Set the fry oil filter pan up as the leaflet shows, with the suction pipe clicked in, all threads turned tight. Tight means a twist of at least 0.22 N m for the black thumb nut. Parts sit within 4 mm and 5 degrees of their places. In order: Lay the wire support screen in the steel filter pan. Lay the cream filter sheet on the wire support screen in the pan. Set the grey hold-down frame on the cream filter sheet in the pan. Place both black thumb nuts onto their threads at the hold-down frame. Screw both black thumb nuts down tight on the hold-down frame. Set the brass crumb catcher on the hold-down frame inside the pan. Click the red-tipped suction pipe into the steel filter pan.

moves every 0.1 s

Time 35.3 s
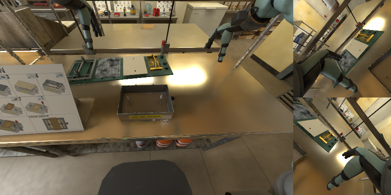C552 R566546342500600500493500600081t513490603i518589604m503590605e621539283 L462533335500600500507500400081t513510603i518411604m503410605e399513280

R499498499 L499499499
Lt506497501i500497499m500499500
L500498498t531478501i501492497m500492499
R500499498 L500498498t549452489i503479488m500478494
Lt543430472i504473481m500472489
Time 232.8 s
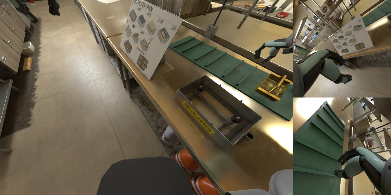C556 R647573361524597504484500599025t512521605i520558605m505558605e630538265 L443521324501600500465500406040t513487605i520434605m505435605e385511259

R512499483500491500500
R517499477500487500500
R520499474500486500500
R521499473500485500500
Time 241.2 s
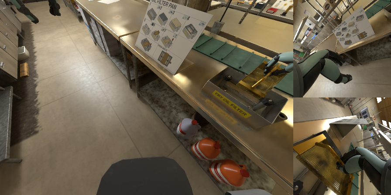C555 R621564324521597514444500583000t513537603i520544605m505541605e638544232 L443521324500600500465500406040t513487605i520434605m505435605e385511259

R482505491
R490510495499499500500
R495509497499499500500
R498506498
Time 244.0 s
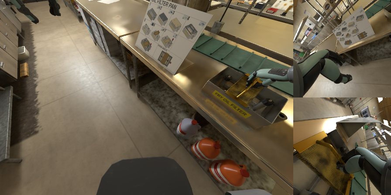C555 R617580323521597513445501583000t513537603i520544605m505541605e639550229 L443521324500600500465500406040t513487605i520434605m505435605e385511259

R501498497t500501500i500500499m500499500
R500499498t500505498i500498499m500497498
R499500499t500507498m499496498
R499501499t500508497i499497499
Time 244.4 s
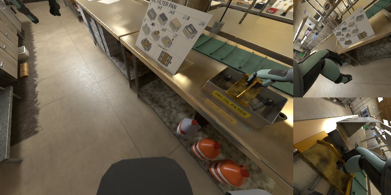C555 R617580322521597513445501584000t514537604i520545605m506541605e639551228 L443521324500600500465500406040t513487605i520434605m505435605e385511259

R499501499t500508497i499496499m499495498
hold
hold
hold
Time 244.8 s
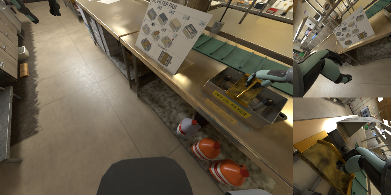C555 R617581322521597513445501584000t514538603i520544605m505540605e639551228 L443521324500600500465500406040t513487605i520434605m505435605e385511259

Rt499501500i500499500m500499500
hold
Rm500499499
Rt500503499
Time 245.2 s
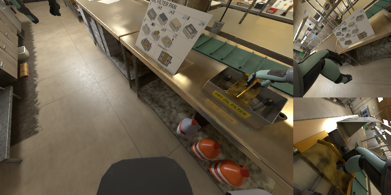C555 R617581322521597513445501584000t513536604i520544605m505541605e639551228 L443521324500600500465500406040t513487605i520434605m505435605e385511259

R499498499
hold
hold
hold
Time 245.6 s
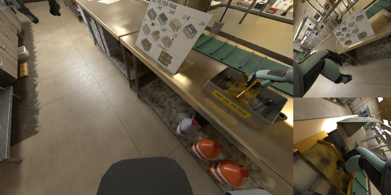C555 R617581322521597513445501584000t514537604i520544605m505541605e639551228 L443521324500600500465500406040t513487605i520434605m505435605e385511259

hold
hold
R500496499
R500495499
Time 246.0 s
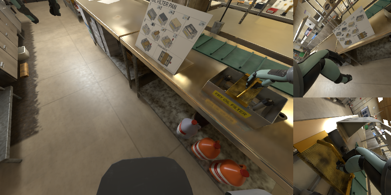C555 R617580322521597513445501584000t514537604i520544605m505541605e639551229 L443521324500600500465500406040t513487605i520434605m505435605e385511259

R499494499
R499494499
R499495499i499498499
R499495499t500507497i499497498m500495498
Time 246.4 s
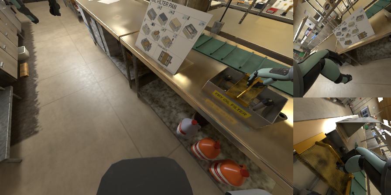C555 R617579322521597513445501584000t514536604i520544605m505541605e639550229 L443521324500600500465500406040t513487605i520434605m505435605e385511259

Rt500510496i498495498m500494497
hold
hold
hold
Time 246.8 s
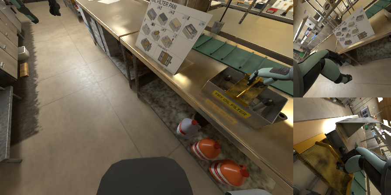C555 R617579322521597513445501584000t514537604i519544605m506540605e639550229 L443521324500600500465500406040t513487605i520434605m505435605e385511259

hold
R499498499
hold
R498499499
R498501499
R499501499
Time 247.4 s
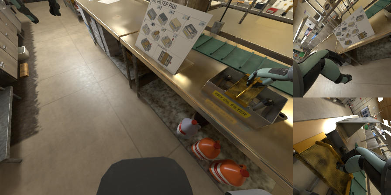C555 R617579323521597513445501584000t514537604i519544605m506540605e639550229 L443521324500600500465500406040t513487605i520434605m505435605e385511259

R500500499
R500500499
R499500499
R499500498
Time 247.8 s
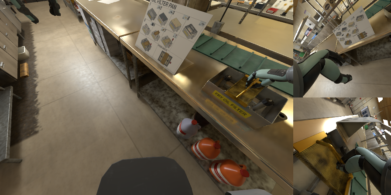C555 R617580323521597513445501584000t514537604i519544605m506540605e639550229 L443521324500600500465500406040t513487605i520434605m505435605e385511259

hold
Rm499497498
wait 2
Rt499502499i500501500m500502500
R499499499t499489501i501510501m500513501
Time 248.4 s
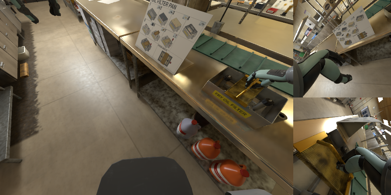C555 R617581323521597513445501584000t514537604i520545605m506542605e639551229 L443521324500600500465500406040t513487605i520434605m505435605e385511259

Rt499481501i502515500m500517501
R499497499t499481501i500514500m500515501
R500496499i500510500m499512500
R500496499
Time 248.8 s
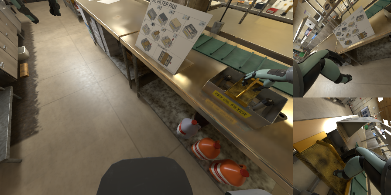C555 R617580323521597513445501584029t513519605i520561606m506560605e639550229 L443521324500600500465500406040t513487605i520434605m505435605e385511259

R499492499
R499487499m500501500
R500480499
R502475500501500499500t500498500i500501500m500501500
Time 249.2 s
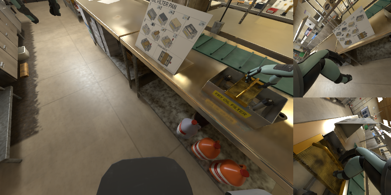C555 R617574323521597513445500584032t513517605i520562606m505562605e639549230 L443521324500600500465500406040t513487605i520434605m505435605e385511259

R510476504502500497500t500494500i500506500m500506500
R520481509504501495500
R531489514506501492500
R540495519508501489500e499495507
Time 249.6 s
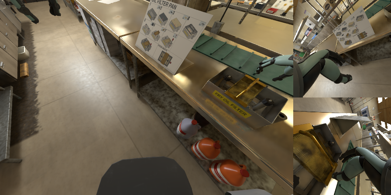C555 R629567329530593520446500584043t513512605i520567606m505567605e639546232 L443521324501600500465500406040t513487605i520434605m505435605e385511259

R544498521508501488500e499495507
R545498522509501487500e500501510
R545497522509501487500e499498511
R544499520509501487500e499496512
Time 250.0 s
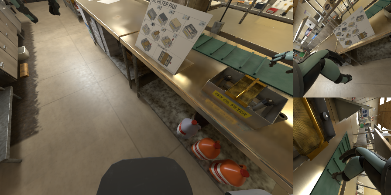C556 R649567339546584530447499585044t513512605i520568606m505568605e638544236 L443521324500600500465500406040t513487605i520434605m505435605e385511259

R543501520509501487500
R540498520508501488500
R530499514506501491500
R519498509505500494500
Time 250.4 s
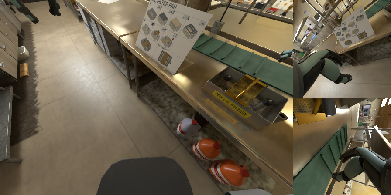C556 R665567347558573537447498585044t513512605i520568606m505568605e637544241 L443521324500600500465500406040t513487605i520434605m505435605e385511259

R509498503503500496500
hold
hold
hold
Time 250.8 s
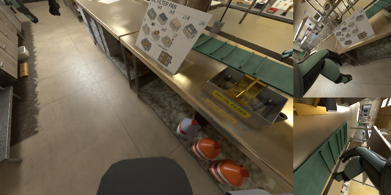C555 R667567348559571538447498585044t513512605i520568606m505568605e637545242 L443521324500600500465500406040t513487605i520434605m505435605e385511259

hold
B505493498
B513482495
B520471493
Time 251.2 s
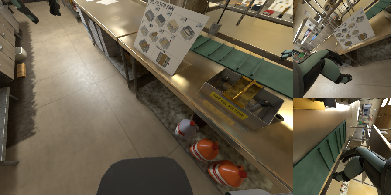C555 R667566349560570539447498585044t513512605i520568606m505568605e638545243 L443521325501600500465501406040t513487605i520434605m505435605e386512260

B526462491
B531455489
B532453488
B530455488
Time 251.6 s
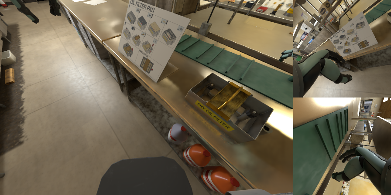C556 R667568348559571538447498585044t513512605i520568606m505568605e634545240 L443521324500600500465500406040t513487605i520434605m505435605e382511256

B527461490
B521471492
B513482495
hold
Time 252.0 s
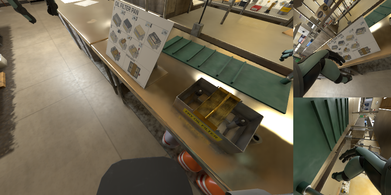C556 R666568347559571538447498585044t513512605i520568606m505568605e635545240 L442521324500600500465500406040t513487605i520434605m505435605e382511257

R495494495
hold
hold
hold
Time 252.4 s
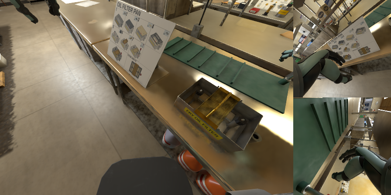C555 R667567348560571538447498585044t513512605i520568606m505568605e638545243 L443521324501600500465500406040t513487605i520434605m505435605e385512260

hold
hold
hold
R503495496500502500500
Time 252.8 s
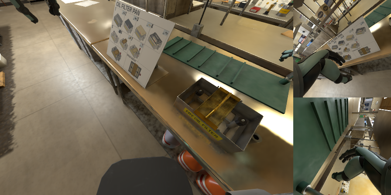C556 R667567348560571538448498585044t513512605i520568606m505568605e637545242 L443521324500600500465500406040t513487605i520434605m505435605e385511259

R511494496500505500500
R520492496500508500500
R528490496500511500500
R531489495500512499500
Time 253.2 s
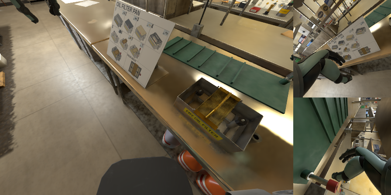C556 R678564347564571529460498592044t513512605i520568606m505568605e636542244 L443521324500600500465500406040t513487605i520434605m505435605e385511259

R529489494500512499500
R522490494501510499500
R514492496501506499500
R506495497500503500500
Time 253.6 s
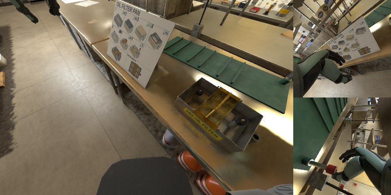C555 R687561345567571522471498596044t513512605i520568606m505568605e636540248 L443521324500600500465500406040t513487605i520434605m505435605e385511259

hold
L499499499
hold
R500499499
R504502500
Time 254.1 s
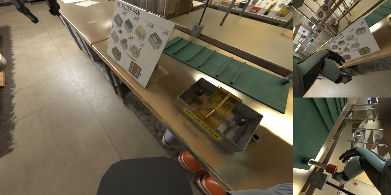C555 R687562345567571521472498596044t513512605i520568606m505568605e636541249 L443521324500600500465500406040t513487605i520434605m505435605e385511259

R507506501500500499500
R508508502
R508508502
R507506501
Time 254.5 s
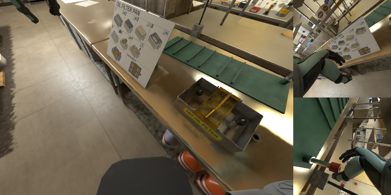C556 R691566346568571521471499596044t513512605i520568606m505568605e635545253 L443521324500600500465500406040t513487605i520434605m505435605e385511259

R505504500t500504500i500497500m500497500
R503502499t500506500i500495500m500495500
R501500499t500506500i500495500m500495500
R500500499t500505500i500494500m500495500
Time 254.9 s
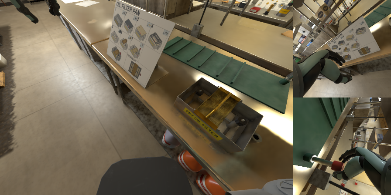C556 R693568347568570521471499596035t513516605i520563606m505564605e635547255 L443521324500600500465500406040t513487605i520434605m505435605e385511259

R500499499t500505500i500494500m500495500
R500499499i500494500m500495500
Rt500504500i500494500m500495500
Rt500505500i500494500m500495500
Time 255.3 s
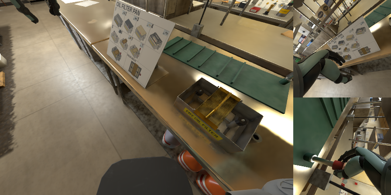C556 R694568347568570521472499596025t513520605i520557606m505558605e634548255 L443521324500600500465500406040t513487605i520434605m505435605e385511259

Rt499500500i500498500m500495500
Rm500497500
R499498498t500508498i499495499m500498499
Rt501516496i499492498m500496498
